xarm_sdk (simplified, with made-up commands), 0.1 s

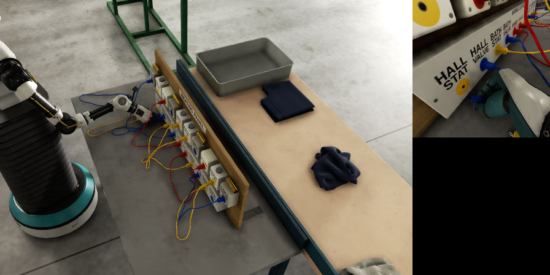R 591 -462 18, 73 1 -68, 1 -100 0, 2, tips 15 35 125, 15 60 126, 7 44 66, -10 41 57, -21 41 53. Base. Camera -304 -1784 1506, 49 49 -72, 74 -67 4
arm.set_servo_cartesian([590.7, -462.4, 18.4, 179.8, -47.0, 1.0])
arm.set_gripper_position(20)
arm.move_thumb(15.2, 34.6, 125.1)
arm.move_index(15.5, 59.8, 126.1)
arm.move_middle(6.9, 44.1, 65.6)
arm.move_ring(-9.7, 41.2, 57.5)
arm.move_little(-21.4, 40.7, 52.6)
base.move(0.0, 0.0, 0.0)

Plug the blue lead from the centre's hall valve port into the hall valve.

arm.set_servo_cartesian([557.6, -454.0, 36.4, 179.9, -46.9, -0.1])
arm.set_gripper_position(5)
arm.move_thumb(16.3, 48.6, 120.9)
arm.move_index(17.5, 46.5, 121.8)
arm.move_middle(6.8, 44.1, 63.2)
arm.move_ring(-9.6, 41.5, 56.9)
arm.move_little(-21.4, 41.3, 51.1)
